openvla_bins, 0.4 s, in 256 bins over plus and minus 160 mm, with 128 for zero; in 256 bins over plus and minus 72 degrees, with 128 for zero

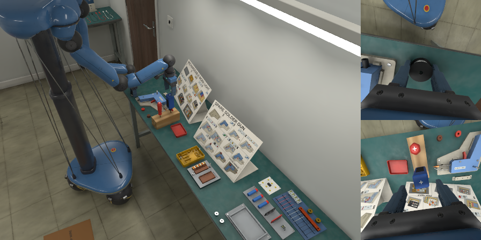R -67 -192 1721, 0 74 68, -55 -56 61, 71. L -374 -211 2100, -1 73 68, -49 -59 63, 50. Base. Camera 1289, 1 -73 -68

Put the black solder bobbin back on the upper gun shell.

128 128 128 128 128 128 193 128 116 117 128 128 128 119 128 128 128
